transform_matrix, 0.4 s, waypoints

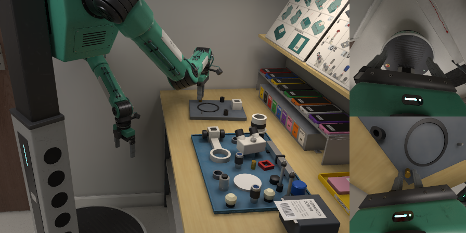R 664 -53 850, -1 0 -100, -89 -45 1, 27. L 269 47 652, 0 0 -100, 0 -100 0, 110. Base. Camera -518 -1132 1494, 62 66 -43, 73 -68 2
right matrix: 0.450 -0.893 -0.008 0.664 -0.893 -0.450 0.000 -0.053 -0.003 0.007 -1.000 0.850; gripper: 0.027
left matrix: 1.000 0.001 -0.002 0.269 0.001 -1.000 0.001 0.047 -0.002 -0.001 -1.000 0.652; gripper: 0.110
base: 0.000 0.000 0.000

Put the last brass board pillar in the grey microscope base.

right matrix: 0.474 -0.880 -0.008 0.640 -0.880 -0.474 -0.001 -0.100 -0.003 0.008 -1.000 0.896; gripper: 0.036
left matrix: 1.000 0.001 -0.001 0.269 0.001 -1.000 0.001 0.047 -0.001 -0.001 -1.000 0.652
